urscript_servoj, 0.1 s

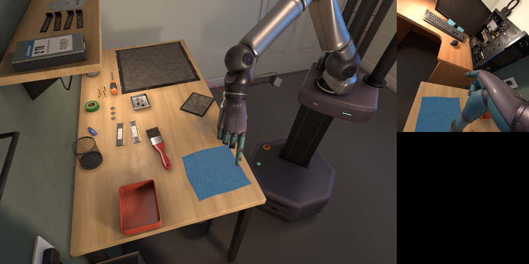R joints 57 37 39 80 8 45 -56, 595 -210 973, 0 0 -100, 93 38 0, 92, tips 14 -26 117, 23 119 118, 6 43 74, -10 40 66, -21 38 62. Torso joints 602. Camera 1052 -80 1520, -60 -33 -73, -49 87 0
servoj([0.9875, 0.6470, 0.6768, 1.4025, 0.1389, 0.7775, -0.9691])
rq_move(11)
set_thumb([0.014, -0.026, 0.117])
set_index([0.023, 0.119, 0.118])
set_middle([0.006, 0.043, 0.074])
set_ring([-0.010, 0.040, 0.066])
set_little([-0.021, 0.038, 0.062])
set_torso([0.602])

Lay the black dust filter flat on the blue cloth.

servoj([1.1060, 0.7773, 0.7398, 1.2944, 0.1203, 0.9574, -1.2491])
set_thumb([0.014, -0.027, 0.117])
set_index([0.023, 0.121, 0.117])
